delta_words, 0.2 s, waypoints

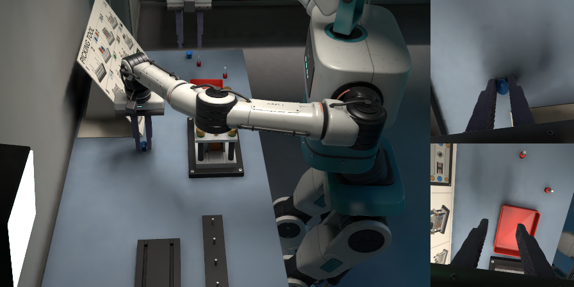R -66 803 1408, 0 100 0, 100 0 6, 48. L -189 958 1103, 0 100 0, -100 0 -6, 20. Base. Camera 981, 1 65 76, 100 -2 0

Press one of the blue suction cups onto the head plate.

L right 0 close 20 B500500500
